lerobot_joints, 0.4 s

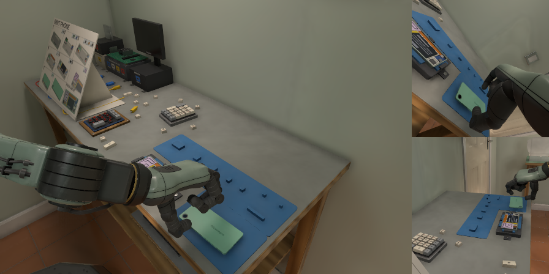R joints 79 -1 96 46 -62 -82, 316 -449 42, 19 -35 -92, 95 -18 26, 33, tips 21 20 133, 21 93 135, 8 53 89, -13 48 80. Torso joints 731. Camera 40 -660 461, 67 48 -56, 58 -82 -2
{"j1.pos": 78.9, "j2.pos": -1.2, "j3.pos": 96.0, "j4.pos": 45.7, "j5.pos": -62.1, "j6.pos": -82.4, "grip.pos": 29, "thumb_x.pos": 21.2, "thumb_y.pos": 20.2, "thumb_z.pos": 133.0, "index_x.pos": 21.0, "index_y.pos": 92.6, "index_z.pos": 134.9, "middle_x.pos": 8.3, "middle_y.pos": 52.6, "middle_z.pos": 89.4, "ring_x.pos": -13.3, "ring_y.pos": 48.2, "ring_z.pos": 79.6, "t1.pos": 731.1}

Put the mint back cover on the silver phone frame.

{"j1.pos": 78.2, "j2.pos": 3.0, "j3.pos": 92.4, "j4.pos": 42.3, "j5.pos": -67.3, "j6.pos": -77.4, "grip.pos": 29, "thumb_x.pos": 21.2, "thumb_y.pos": 20.1, "thumb_z.pos": 133.0, "index_x.pos": 21.0, "index_y.pos": 92.4, "index_z.pos": 134.9, "middle_x.pos": 8.3, "middle_y.pos": 52.6, "middle_z.pos": 89.5, "ring_x.pos": -13.3, "ring_y.pos": 48.2, "ring_z.pos": 78.8, "t1.pos": 731.1}
